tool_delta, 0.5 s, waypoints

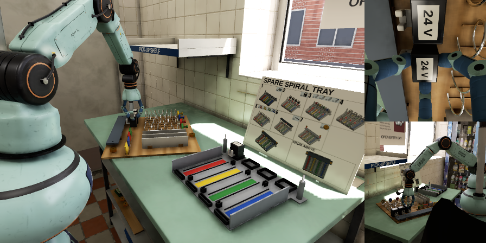R -255 386 1108, 0 100 0, 92 1 -39, 33, tips 0 -26 145, 21 13 145, -20 12 145. Base. Camera 451, 0 35 94, 100 0 0

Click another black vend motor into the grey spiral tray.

R489538439499500497485t500524488i471482480m527484481 B500500500
